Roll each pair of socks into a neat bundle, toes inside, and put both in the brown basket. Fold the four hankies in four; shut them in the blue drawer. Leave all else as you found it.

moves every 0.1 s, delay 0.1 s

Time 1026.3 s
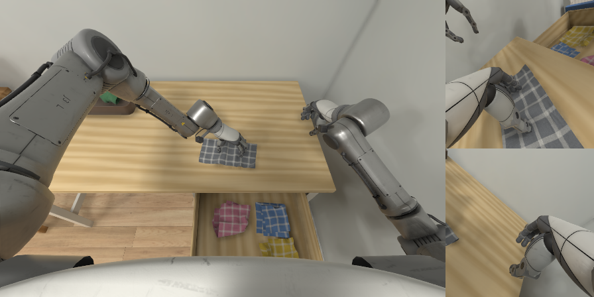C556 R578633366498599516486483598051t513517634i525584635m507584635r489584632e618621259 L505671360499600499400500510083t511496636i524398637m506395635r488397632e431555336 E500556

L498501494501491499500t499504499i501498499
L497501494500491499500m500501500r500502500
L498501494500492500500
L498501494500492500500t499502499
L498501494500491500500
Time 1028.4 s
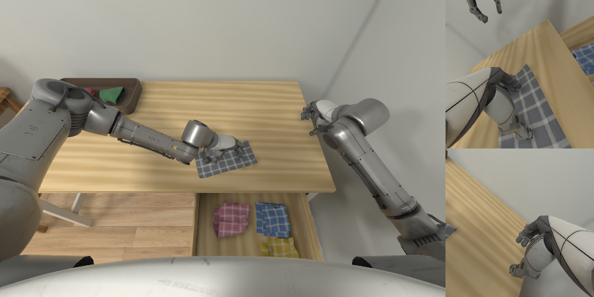C556 R578633366498599516486483598051t513517634i525584635m507584635r489584632e618621259 L504672353501600501408501461092t510503634i525395636m506394635r489400631e407576326 E500556

L499501498500493500500
L499501499500491500500
L499501499500491500500
L499501498500491500500
L499501498500491500500
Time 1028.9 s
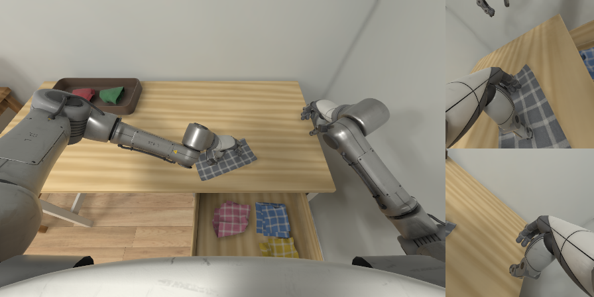C556 R578633366498599516486483598051t513517634i525584635m507584635r489584632e618621259 L504672353501600501414501449091t510503634i525395636m506395635r489400631e405581323 E500556

L499501498500491500500
L499501498500491500500
L499501498500490500500
L498501498500490500500
L499501498500491500500
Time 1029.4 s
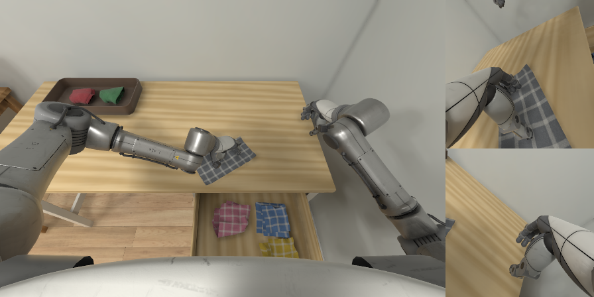C556 R578633366498599516486483598051t513517634i525584635m507584635r489584632e618621259 L503672353501600501424501435091t510503634i525395636m506395635r489400631e404587320 E500556

L499501498500491500500
L499501498500491500500
L499502498500491500500
L499502498500491500500
L499501497500491500500
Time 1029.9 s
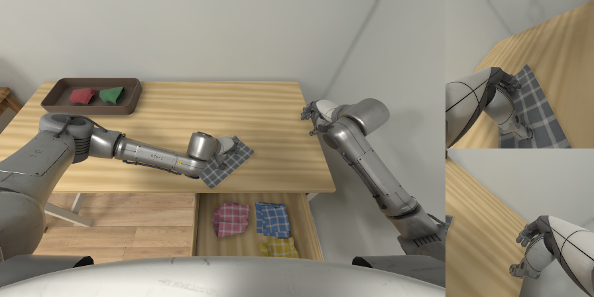C556 R578633366498599516486483598051t513517634i525584635m507584635r489584632e618621260 L503672352501600501436501423091t510503634i525395636m506395635r489400631e404592317 E500556

L499501497500491500500
L499502497500491500500
L499502497500491500500
L499501497500491500500
L499501497500491500500
